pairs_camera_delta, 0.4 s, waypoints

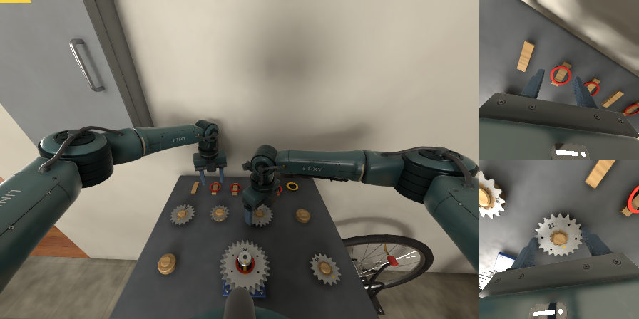R 63 171 540, 0 82 58, 73 -39 56, 84. L -103 80 642, 0 81 58, 97 -13 18, 57. Base. Head 0 35. Camera 481, 0 -81 -58

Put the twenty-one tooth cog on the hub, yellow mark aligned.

R: position x=-4 y=-29 z=-37 rotation rx=+0.1 ry=+12.1 rz=+8.7 grip=-14 | L: rotation rx=-0.1 ry=+0.0 rz=+0.0 | base forward=+0 left=+0 turn_left=+0.0 | head pan=-0.1 tilt=+0.0
